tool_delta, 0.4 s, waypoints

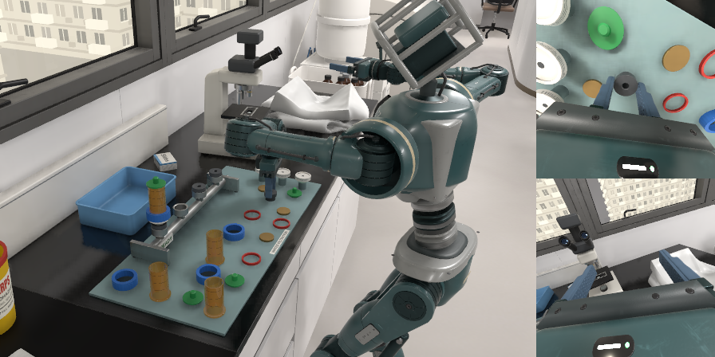R 273 467 1845, -81 1 58, 58 -1 81, 110. L 30 774 1447, 1 100 1, -22 1 -98, 39. Base. Camera 1662, 1 45 89, 100 -3 0

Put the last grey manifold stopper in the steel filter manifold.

R500500500 L495506478500500500490
